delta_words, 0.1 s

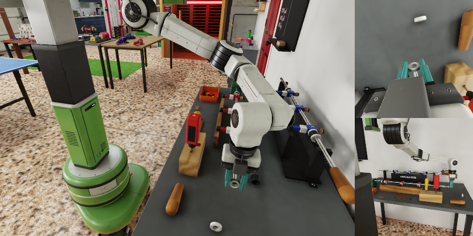R 172 457 402, 0 100 0, -96 0 27, 31. Base. Camera 1366, 0 50 86, 100 0 0

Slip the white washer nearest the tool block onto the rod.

R right 1 down 11 tipaway 0 close 6
